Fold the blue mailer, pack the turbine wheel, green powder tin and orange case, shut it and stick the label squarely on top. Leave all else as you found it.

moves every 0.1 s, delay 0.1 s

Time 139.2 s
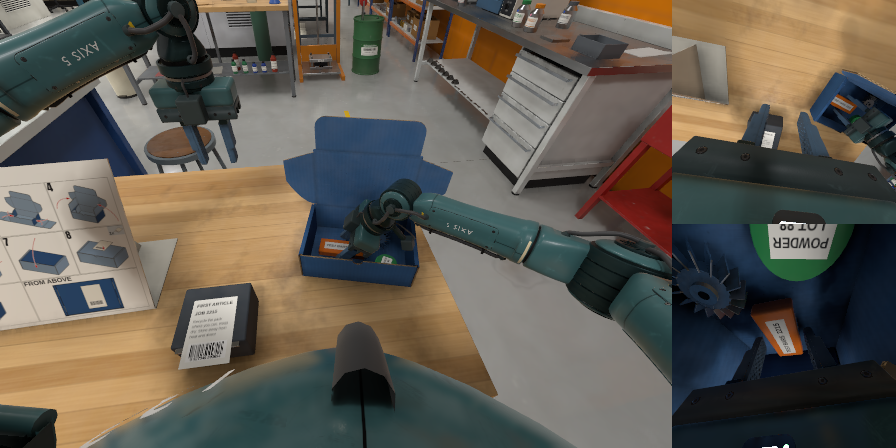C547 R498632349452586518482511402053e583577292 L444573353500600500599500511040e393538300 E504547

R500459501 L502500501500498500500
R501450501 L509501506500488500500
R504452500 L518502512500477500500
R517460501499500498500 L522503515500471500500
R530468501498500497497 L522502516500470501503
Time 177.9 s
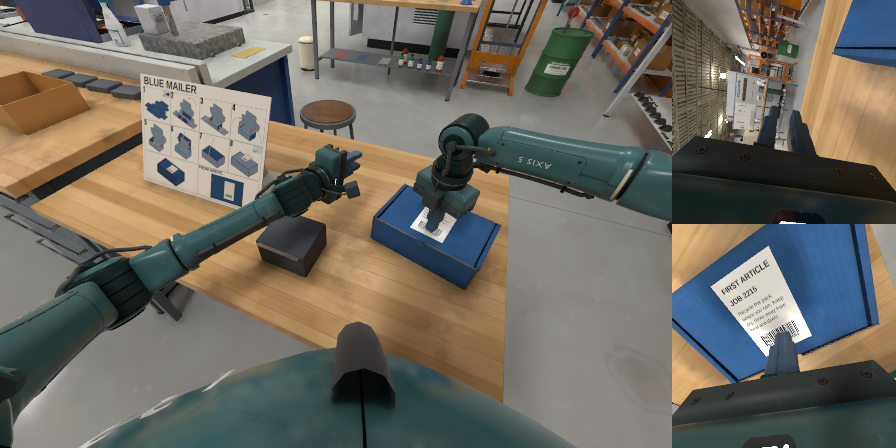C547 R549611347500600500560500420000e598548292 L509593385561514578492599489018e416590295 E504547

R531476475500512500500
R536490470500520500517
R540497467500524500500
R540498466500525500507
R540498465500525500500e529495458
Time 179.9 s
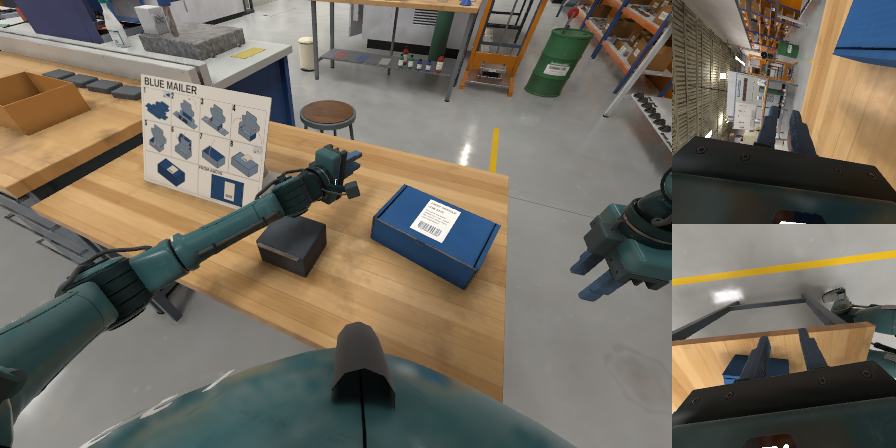C547 R597604307500600500470500405040e630543240 L509593385561514578492599489018e416590295 E504547

hold
hold
hold
hold
hold
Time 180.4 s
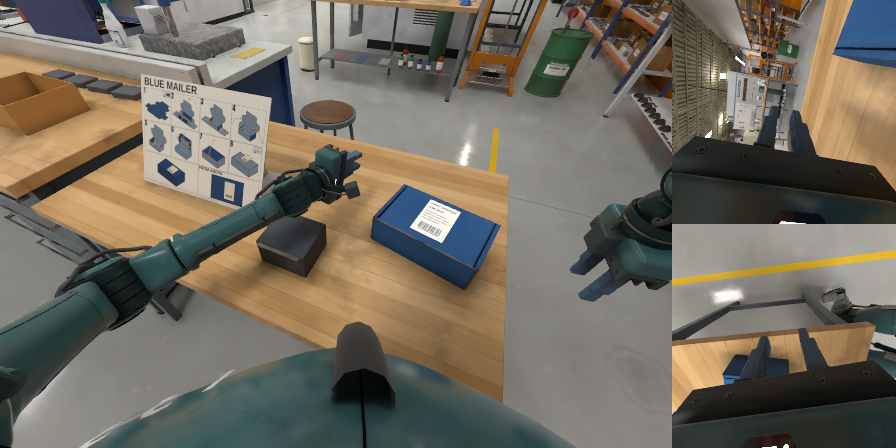C547 R597604307500600500470500405040e630543240 L509593385561514578492599489018e416590295 E504547

done
